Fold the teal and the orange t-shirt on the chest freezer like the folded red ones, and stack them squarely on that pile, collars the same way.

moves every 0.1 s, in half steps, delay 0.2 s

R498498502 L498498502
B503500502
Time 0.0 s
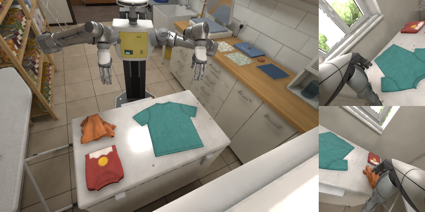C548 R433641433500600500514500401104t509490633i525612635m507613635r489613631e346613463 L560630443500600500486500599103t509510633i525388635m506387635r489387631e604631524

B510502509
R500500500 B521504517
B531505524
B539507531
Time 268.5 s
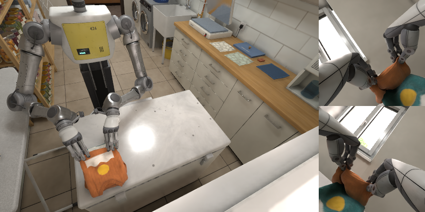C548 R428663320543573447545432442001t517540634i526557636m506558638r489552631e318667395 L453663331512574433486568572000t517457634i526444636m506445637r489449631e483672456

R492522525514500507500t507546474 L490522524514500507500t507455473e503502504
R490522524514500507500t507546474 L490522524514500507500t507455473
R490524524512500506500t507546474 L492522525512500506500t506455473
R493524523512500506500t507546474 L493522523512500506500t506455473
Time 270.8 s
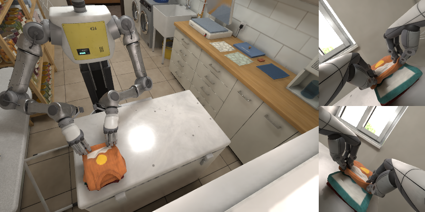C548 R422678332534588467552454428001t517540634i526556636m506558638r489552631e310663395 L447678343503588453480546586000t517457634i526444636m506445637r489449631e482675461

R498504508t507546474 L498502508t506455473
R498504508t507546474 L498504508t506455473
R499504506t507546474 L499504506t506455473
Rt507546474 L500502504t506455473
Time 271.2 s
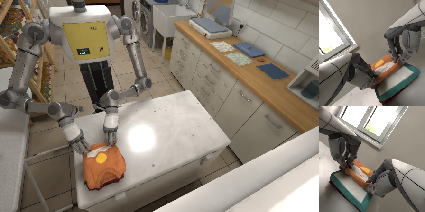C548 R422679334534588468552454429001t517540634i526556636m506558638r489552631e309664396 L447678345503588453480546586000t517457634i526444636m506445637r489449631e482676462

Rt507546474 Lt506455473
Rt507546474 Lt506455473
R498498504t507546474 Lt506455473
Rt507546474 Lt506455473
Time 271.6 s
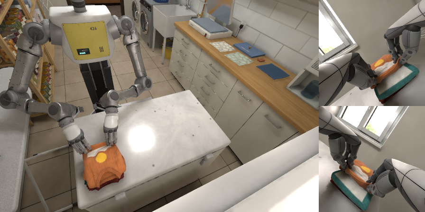C548 R421680335534588468552454429001t517540634i526556636m506558638r489552631e309664397 L446679345503588453480546586000t517457634i526444636m506445637r489449631e482676463

R501498503t507546474 Lt506455473
Rt507546474 Lt506455473
Rt507546474 Lt506455473
Rt507546474 Lt506455473
Rt507546474 Lt506455473
Rt507546474 Lt506455473
Rt507546474 Lt506455473
Rt507546474 Lt506455473
Rt507546474 Lt506455473
Rt507546474 Lt506455473
Rt507546474 Lt506455473
Rt507546474 Lt506455473
Rt507546474 Lt506455473
Rt507546474 Lt506455473
Rt507546474 Lt506455473
Rt507546474 Lt506455473
Rt507546474 Lt506455473
Rt507546474 Lt506455473
Rt507546474 Lt506455473
Rt507546474 Lt506455473
Rt507546474 Lt506455473
Rt507546474 Lt506455473
Rt507546474 Lt506455473
Rt507546474 Lt506455473
Rt507546474 Lt506455473
Rt507546474 Lt506455473
Rt507546474 Lt506455473
Rt507546474 Lt506455473
Rt507546474 Lt506455473
Rt507546474 Lt506455473
Rt507546474 Lt506455473
Rt507546474 Lt506455473
Rt507546474 Lt506455473
Rt507546474 Lt506455473
Rt506545475 Lt506455473
R500496504504500502500t505537482i494478489m500487492r500504500 L500496504504500502500t505464481i495521490m500511493r500496501
R499494506509502505500t501513494i498497497m500502497r500509500 L499494506509500505500t500489494i498502497m500496498r500491500
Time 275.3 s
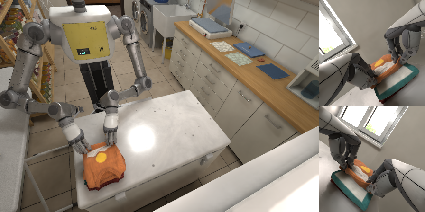C548 R421680335534588468552454429001t517540634i526556636m506558638r489552631e308664397 L446679345503588453480546586000t517457634i526444636m506445637r489449631e482676463

R497492505516502508500t498492499i500514500m500514499r500519500 L498494508515500505500t498511499i500486500m500487498r500480500
R496494507521500511500t498486500i499515499m499515499r500515500 L500494509521500508500t497517500i500482500m499482499r500484500
R495494509525500513500t497484500i499516498m499513498r500510500 L500492509525500513500t497520501i500483499m499483499r500490500e507480468
R495492509529500515500t498491501i499508499m500505499r500506500 L499494511529500515500t498510501i500493499m500492500r500494500e507476465
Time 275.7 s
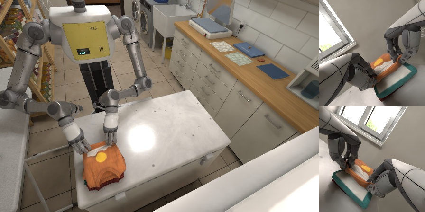C548 R421679335531591474553460425005t517541633i526561636m507563636r489561631e309662394 L446679346500591459478540589001t518456633i525439636m507439635r489439631e482675461

R495492509529500515500t500498500i500502500 L499492511529500513500t500502500i500500499m500499500
R495492511529498513500m500499501 L498492513529500513500i500502500e510470463
R494494512529500513500m500499500 L497494514528500512500e524464463
R496494512525500513500 L498492513526500511500e519468467
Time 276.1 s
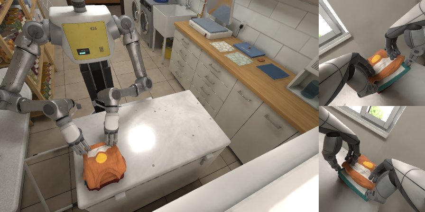C548 R419679338522597493556481419033t515526634i525575635m506575635r489573631e310653385 L445679349491597479476519595032t515474634i525425635m506425635r489427632e483671454

R496494512521500511500 L498494513523500512500e505478473
R495494513518500509500 L498496513518500509500
R495496515512500506500e505480487 L495496515512500506500
R494496517507500504500e499488493 L494498517507500504500
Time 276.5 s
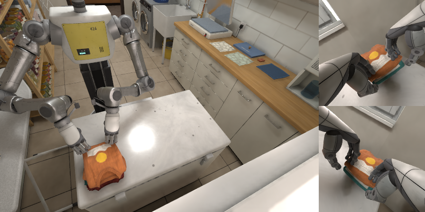C548 R418678341513598512557503418031t515527634i525574635m506574635r489574631e312647379 L444678352482598498475497597030t515472634i525426635m506426635r489426632e486665448

R493498519504500502500 L493498519
R494498517 L494496517
R495492515 L494492517
R495486515 L494488517
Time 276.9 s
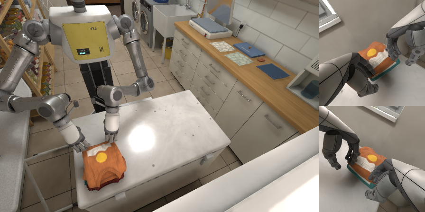C548 R416678344510598519557510418030t515527634i525574635m506574635r489574631e312644378 L442678355479598504475490596030t515472634i525426635m506426635r489426632e485665448

R495476518 L494478517
R495468518 L494468517
R494462517498500499500 L494462517498500499500
R493458519495500497500 L495456518495500497500
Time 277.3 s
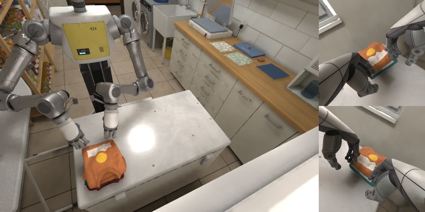C548 R415675347510598519557510418030t515527634i525574635m506574635r489574631e310644378 L441675358479598504475491596030t515472634i525426635m506426635r489426632e485666448

R494456520489500495500 L495456518489500495500
R495456518485500495500 L494458517486500493500
R496470512488500496500 L496472512489500495500
L499488506
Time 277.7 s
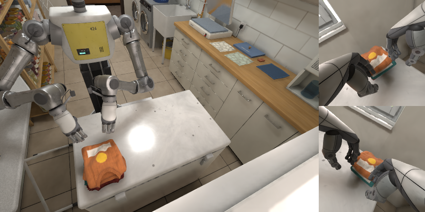C548 R413667350513598514557505418030t515527634i525574635m506574635r489574631e308641378 L440666361481598500475496597030t515472634i525426635m506426635r489426632e485665447

hold
hold
hold
hold
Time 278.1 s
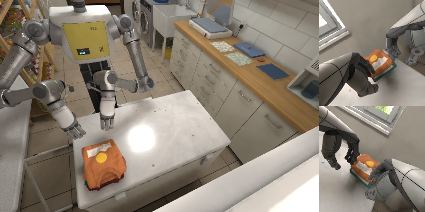C548 R413663351514599509557499418030t515527634i525574635m506574635r489574631e306641378 L439663363484599495475501597030t515472634i525426635m506426635r489426632e485665447

R496494495498496499500t499497500i500504500m500504500r500504500 L518494505498506499500t499504500i500496500m500496500r500496500
R489490486497492501500t499493500i500507500m500507500r500508500 L538492506497512496500t499507500i500493500m500493500r500493500
R484488478496490503500t498490500i500510500m500510500r500510500 L550492508496516495500t498510500i500490500m500490500r500490500
R481486475495488502500t498490500i500510500m500510500r500510500 L555492506496518495500t498510500i500490500m500490500r500490500
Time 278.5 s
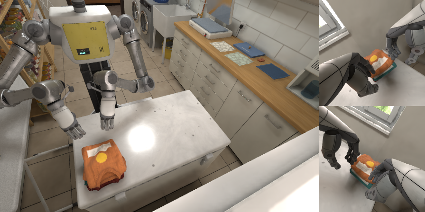C548 R412663350515599509558499418032t515527634i525575635m506575635r489575631e306641378 L440663363484599495476501597031t515473634i525426635m506425635r489425632e487664447

R480486469493486501500 L562492502496520495500
R478488464493486501500m500503500 L568492499494522495500
R478490460493486501500 L570492495494524495500
R482490457493484501500 L572492492494526495500
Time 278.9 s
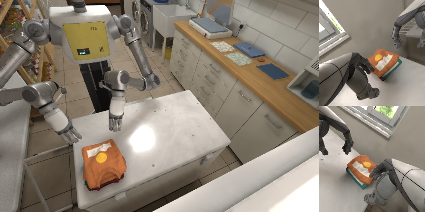C548 R408660344512599507565497424055t513516634i525586635m507587635r489587631e301635378 L452661363487599494490505599054t513484634i525414635m506413635r489413632e497662453

R482492451493482501500 L569494488491526495500
R485496450493480501500 L566498484490526497500
R485498445492478498500 L565500477492528498500
R487498442492478498500 L566502468492528498500
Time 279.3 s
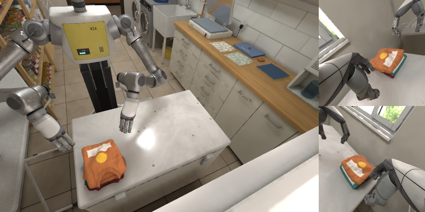C548 R404659335511599504573494432056t513515634i525587635m507587635r489588631e297630377 L466660361490599492507509599056t513486634i525413635m506413635r489412632e509657459

R488500440494480499500 L563506460491526500500
R491502439494480499500 L560508452491526500500
R492502437494478499500 L557508446490524497500
R493502438494480499500 L554510442492524498500
